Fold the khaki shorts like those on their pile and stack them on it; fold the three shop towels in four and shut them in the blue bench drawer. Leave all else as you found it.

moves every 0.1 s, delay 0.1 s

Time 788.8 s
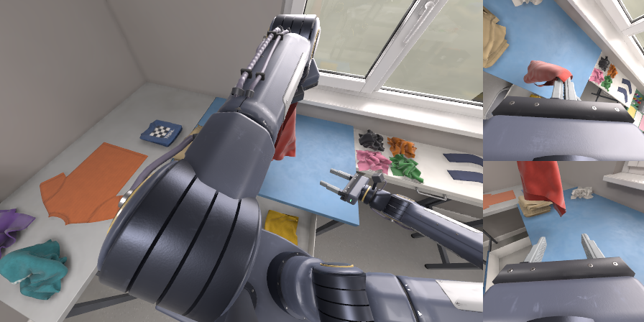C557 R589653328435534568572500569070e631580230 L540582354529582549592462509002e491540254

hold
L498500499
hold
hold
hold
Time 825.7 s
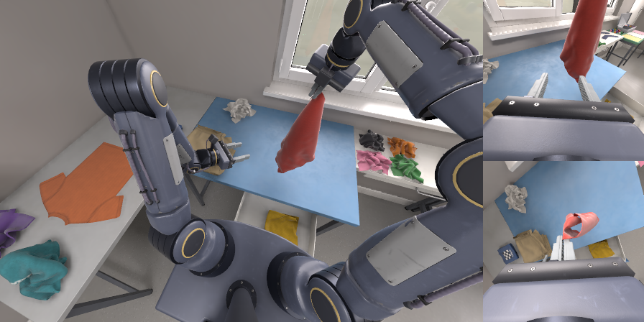C557 R558583362498594534577523441002e571541266 L506641352584531544547500411061e455546311

R501500499500493499500
R501500499500493498500
R500499499499494498500
R500499499499494499500
R500500499500493499500
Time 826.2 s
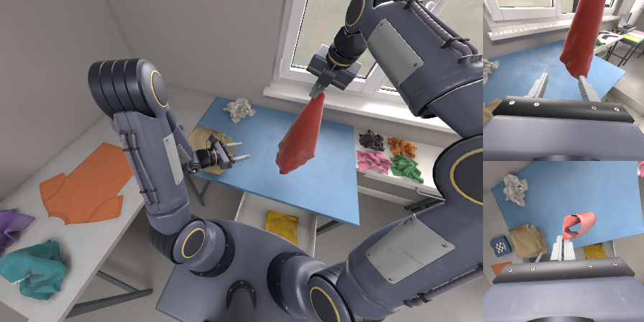C557 R559583362496595532584520450002e572542267 L506641352584531544547500411061e455546311

R500499499500493499500
R500499499500493498500
R500499499500493498500
R500500498500493499500
R500499498500494499500
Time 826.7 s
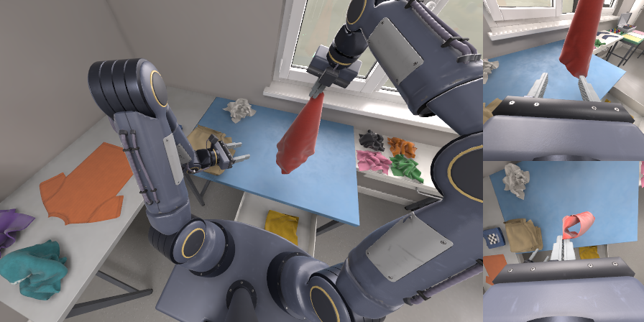C557 R559583362495595531590518461002e573542268 L506641352584531544547500411061e455546311

R500499499
hold
hold
hold
hold
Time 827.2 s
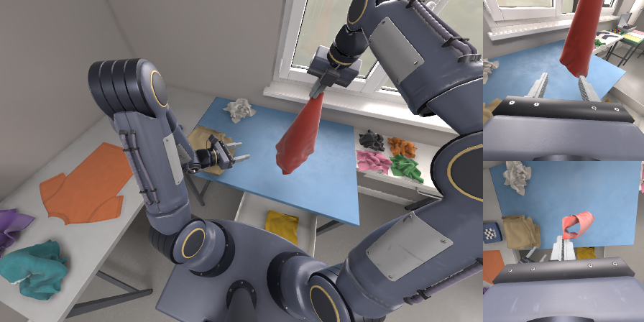C557 R559583362494595531592517465002e573542268 L506641352584531544547500411061e455546311

R500499498500499500500
hold
R500499499500500500500
hold
hold
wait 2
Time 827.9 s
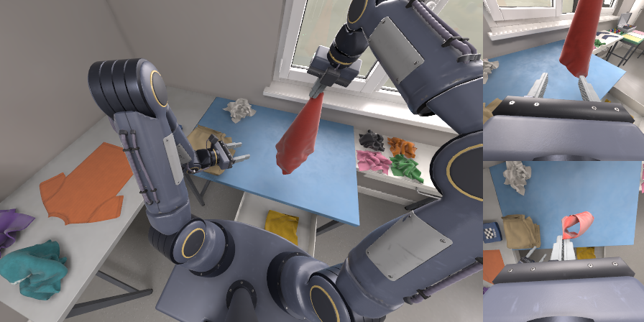C557 R559583362494595530592517465002e573542268 L506641352584531544547500411061e455546311

hold
hold
hold
hold
hold
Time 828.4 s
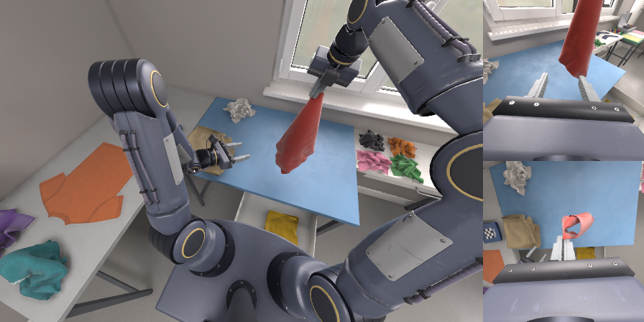C557 R559583362494595530592517465002e573542268 L506641352584531544547500411061e455546311

hold
hold
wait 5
R501499498500496500500
R501499498500493500500
R500499499500491500500
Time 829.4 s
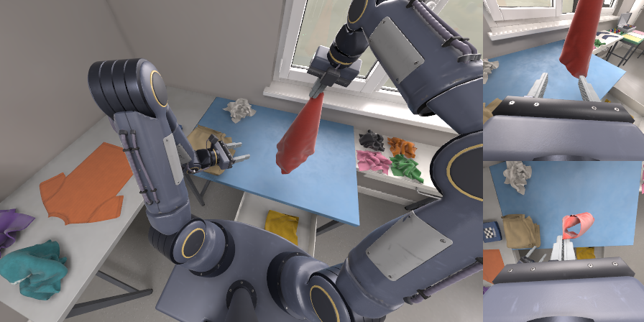C557 R559583362494595530593517467002e573542268 L506641352584531544547500411061e455546311

R500500499500491500500
R500500499499491500500
R500499498499491500500
R500499498500491500500
R500500499500492500500
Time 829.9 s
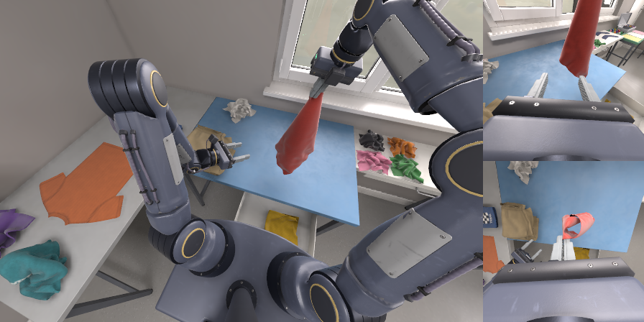C557 R559583362488595528597517484002e575543270 L506641352584531544547500411061e455546311

R500500499500492499500
R500500499500491499500
R500499498500491500500
R500499498499491500500
R500499499499492500500
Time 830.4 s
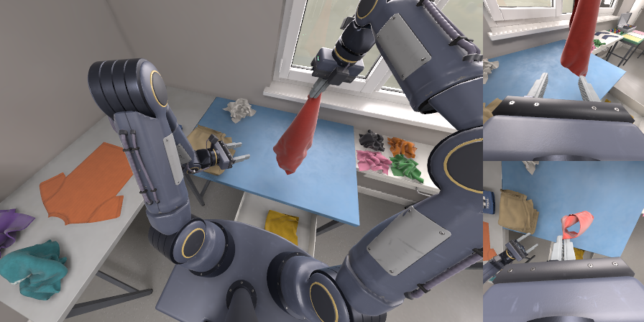C557 R559583362484596525599516500002e576545272 L506641352584531544547500411061e455546311

R500499499500491500500
R500499499500491500500
R500499498500491500500
R500500498500491499500
R500499499500492499500
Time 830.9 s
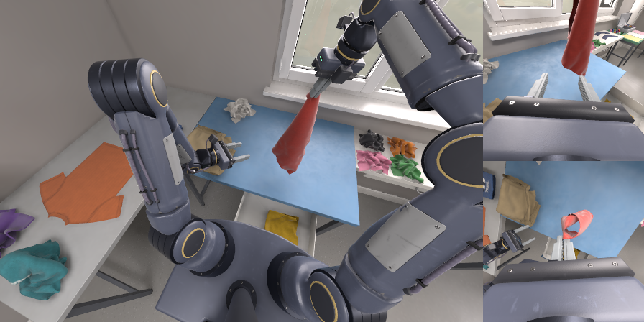C557 R559583362481596522598516514002e577546274 L506641352584531544547500411061e455546311

R500499499500492500500
R500500499500491500500
R501500499500491500500
R500499498499491500500
R500499498500491499500
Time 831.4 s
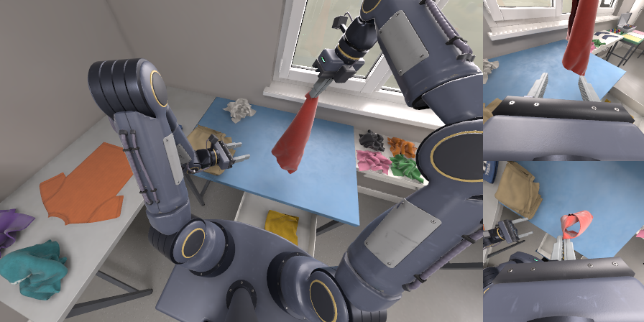C557 R559583362479596518594515530002e577547276 L506641352584531544547500411061e455546311

R500499499500492499500
R500499499500492500500
R500500499500491500500
R500500498500491500500
R500499498500491500500
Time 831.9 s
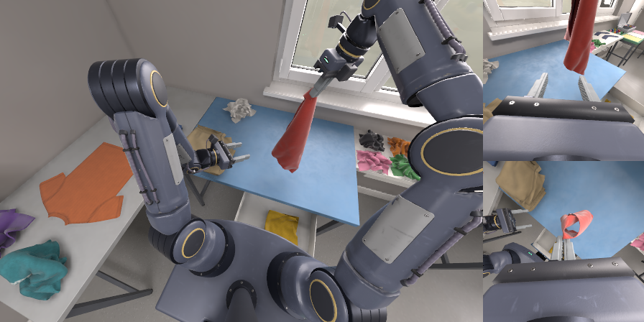C557 R559583362477596514588515545002e577549279 L506641352584531544547500411061e455546311

R500499498500491499500
R500500499500492499500
R500499499500492500500
R500499498500491500500
R500500498500491499500
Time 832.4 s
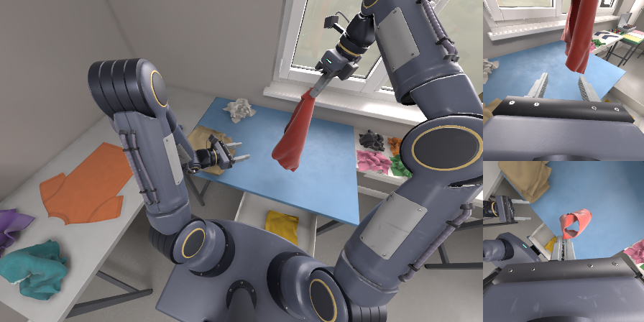C557 R559583362475596510579514559002e577552283 L506641352584531544547500411061e455546311

R500500499500491499500
R499499499500491500500
R500499498499491500500
R500499498500492500500
R500499499500492499500
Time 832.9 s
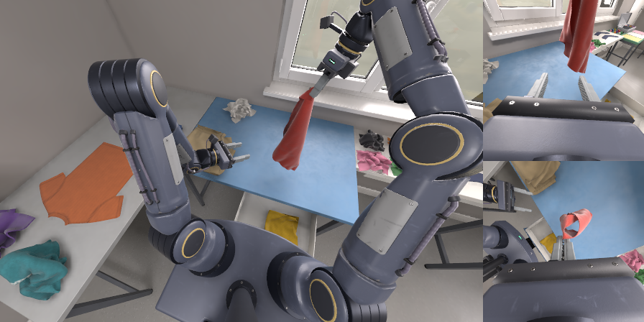C557 R559583362475597505568514572002e576554286 L506641352584531544547500411061e455546311

R500500499500491499500
R499500499500491500500
R500499498500495500500
hold
hold
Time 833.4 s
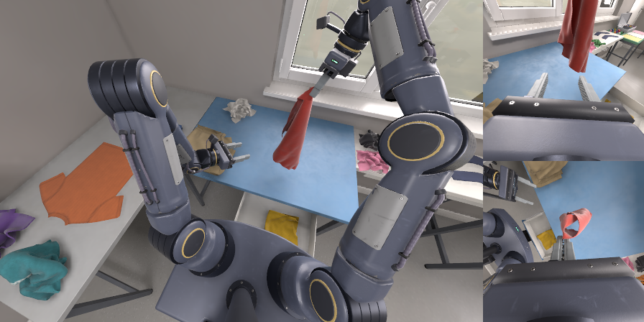C557 R559583362475597502559514580002e575556289 L506641352584531544547500411061e455546311

hold
hold
hold
hold
hold
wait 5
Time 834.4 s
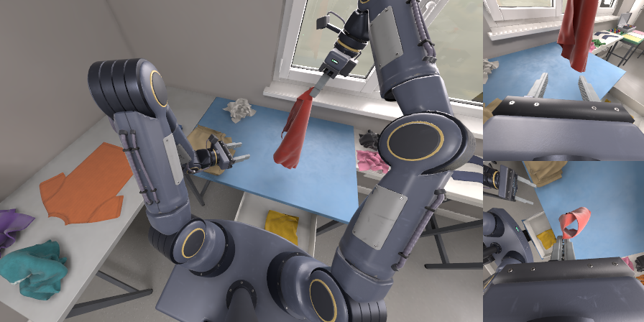C557 R559583362475597502559514580002e575556289 L506641352584531544547500411061e455546311

hold
hold
hold
hold
hold
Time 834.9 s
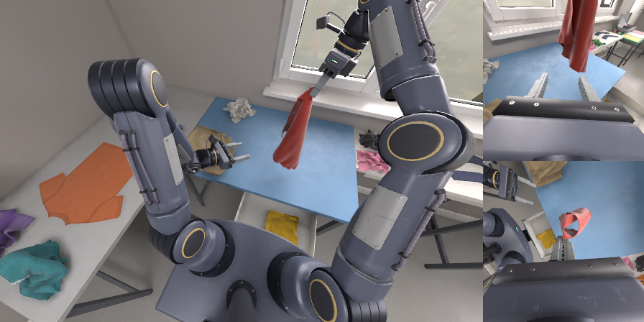C557 R559583362475597502559514580002e575556289 L506641352584531544547500411061e455546311

hold
hold
hold
hold
hold
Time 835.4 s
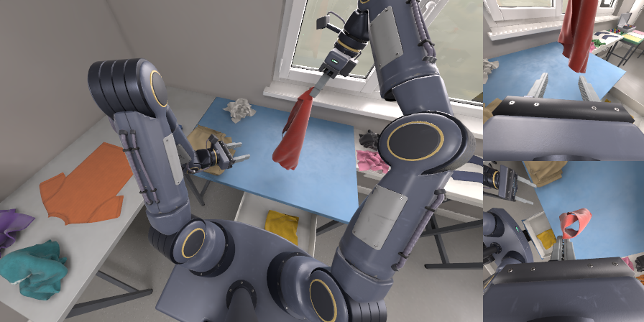C557 R559583362475597502559514579002e575556289 L506641352584531544547500411061e455546311

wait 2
L510498505500502500496
L520497510500504500493
L524497513500504501500
L523497513500504501490
L524497512500505500500
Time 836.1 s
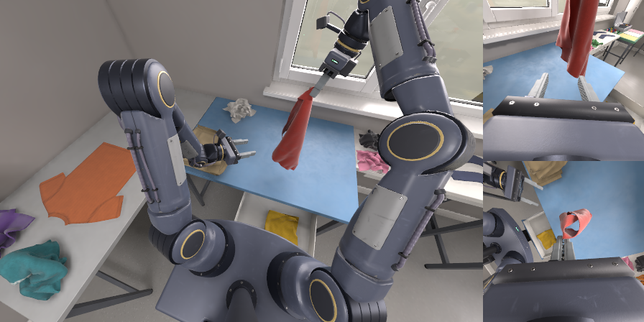C557 R559583362475597502559514579002e575556289 L513640357586531540542500409052e458547312

L523497512500505500497
L523497513500504500500
L521496511500504500500
L513498506
L505499501
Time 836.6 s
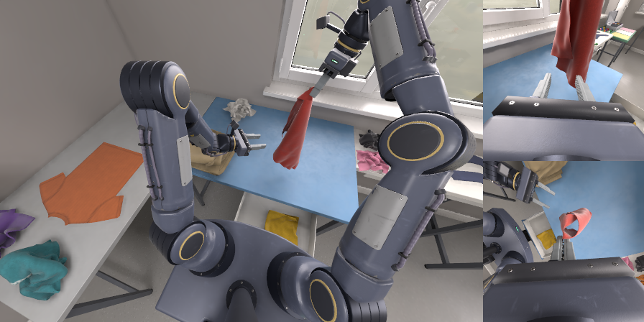C557 R558583362475597502559514579002e575556289 L526639364589532532534500406048e464549315

L500499499
hold
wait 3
L499499499
hold
hold
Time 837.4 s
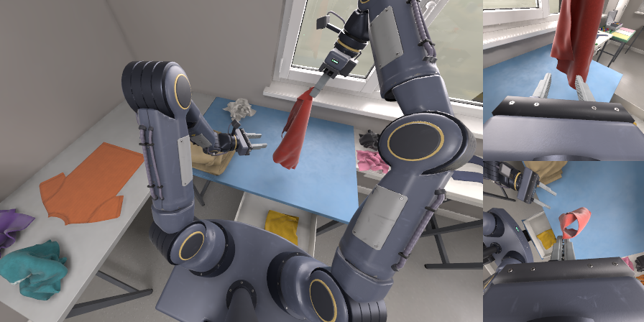C557 R559583362475597502559514580002e575556289 L526639364589531532534500406048e464549315

hold
hold
hold
hold
L500500499
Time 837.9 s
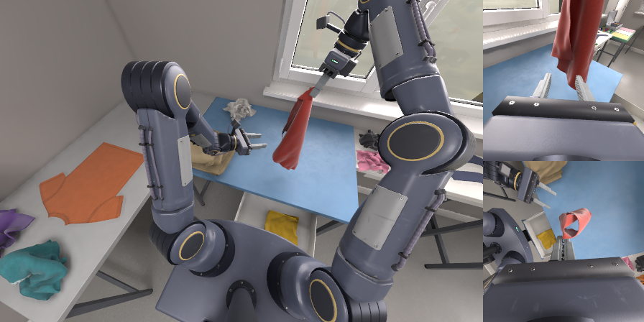C557 R559583362475597502559514580002e575556289 L526639364589531532534500406048e464549315

hold
hold
R500500498502500501500
R500500498503501503500
R501499498503502503500
R501499498503502503500 L500499499
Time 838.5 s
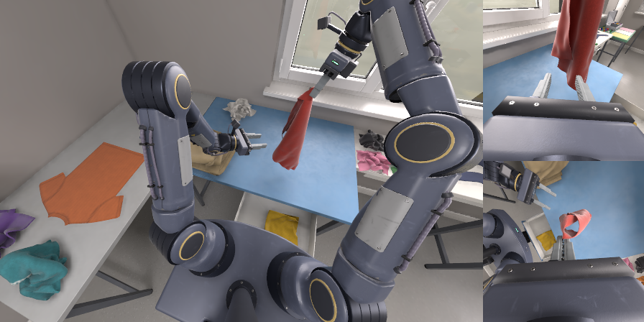C557 R559583362473596504560513579002e577554286 L526639364589531532534500406048e464549315

R500499499503502503500
R500498499503502503500
R501499499503501503500
R501499498504501503500
R500499498504502503500
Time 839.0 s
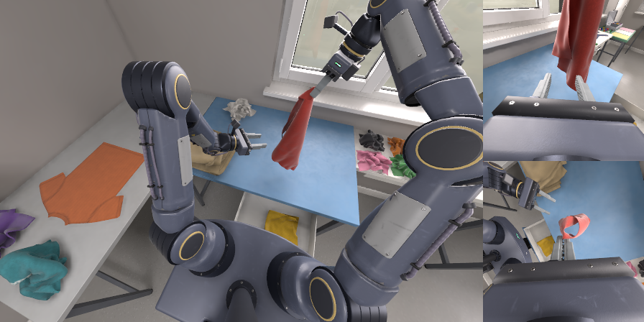C557 R559583362468594510561512578002e581552281 L525639364589531532534500406048e464549315

R500499498503502503500
R500499499503501503500
R501499499503501503500
R501499498503502503500
R500500498503502503500
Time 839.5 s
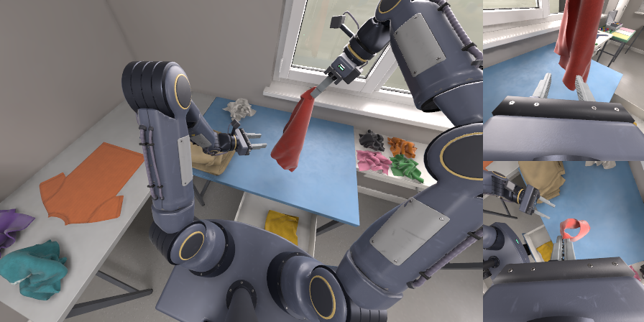C557 R559583362463591517563511577002e584550276 L525639364589531532534500406048e464549315

R500499498504502503500
R500499499504501503500
R500499499503501503500
R500499499503502503500
R500499498503502503500
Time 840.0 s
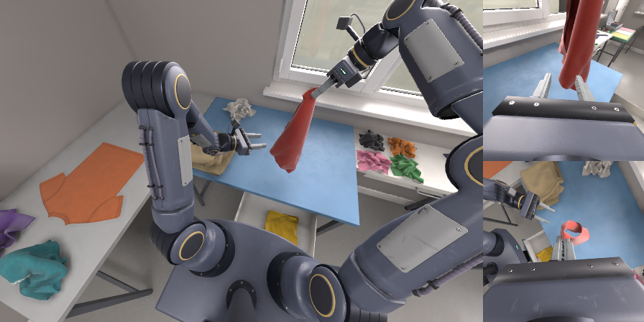C557 R559583362459588523565510575002e587548271 L525639364589531532534500406048e464549315

R501499498504502503500
R501500499504502503500
R500499498503501503500
R500499498503501503500
R500499499503502502500
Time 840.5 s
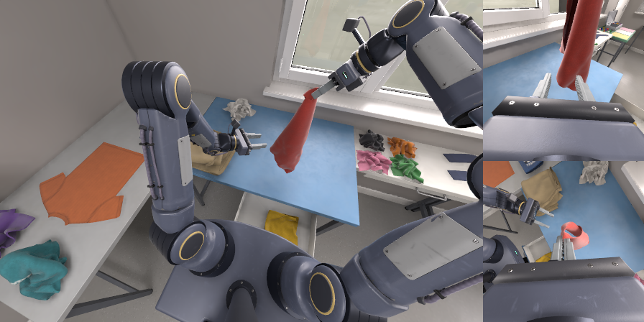C557 R560583362455584530567510574002e588547267 L525639364589531532534500406048e464549315

R500499499502501501500
hold
hold
hold
hold
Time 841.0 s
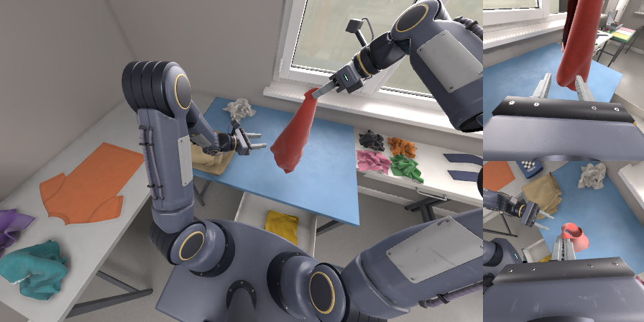C557 R560583362454583532568509573002e589546265 L525639364589531532534500406048e464549315

hold
hold
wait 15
R499499498499500499500 L499497499
R499499499498500498500 L499496499500500500497
R499499499498500497500 L499495498
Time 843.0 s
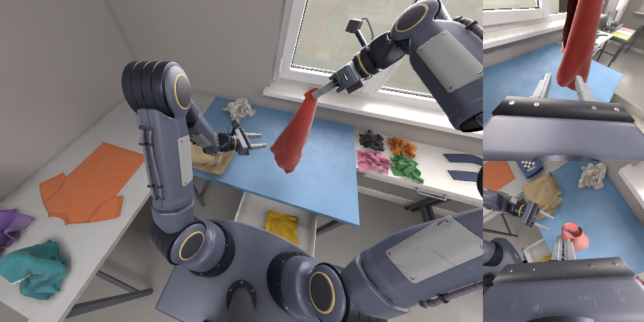C557 R560583362455583532568509573002e589547266 L525639364589531532534500406048e464548314

R500499499497500497500 L499495498
R500499498497500498500 L499495499
R499500499497500498500 L499495499
R499500499497500497500 L499495499500499500500
R499499499497500497500 L498495498
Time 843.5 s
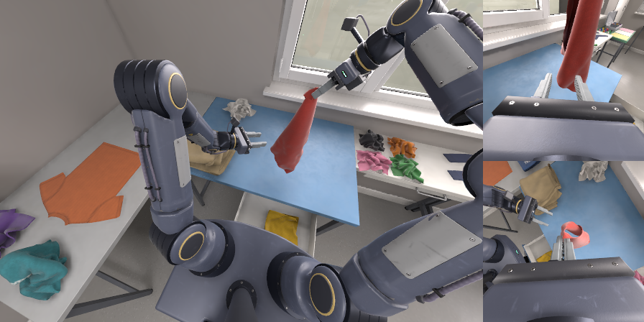C557 R559583362458587527568510573002e587547269 L525637364589531532534500406045e462547312

R499499499497500498500 L499494498
R499499499498499498500 L499495498
R499499499498499497500 L499495498500500500497
R500499499497500497500 L499495498
R499500499497500498500 L499495499
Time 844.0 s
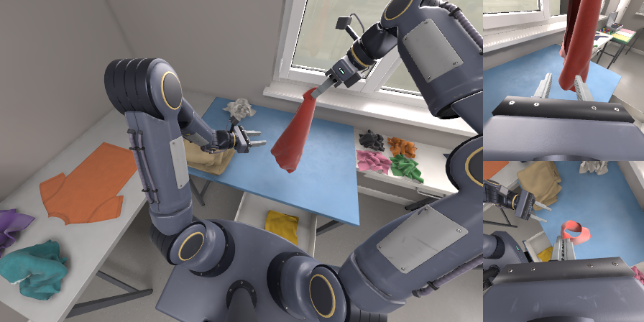C557 R559583362463590522568510573002e585548273 L524634363589531533535500406045e461545310

R499500499497500498500 L499495499
R500499499497500497500 L499495499501499500500
R500499498497500497500 L499495498
R499500499497500498500 L499495498
R499499499497500498500 L499495499500500499497
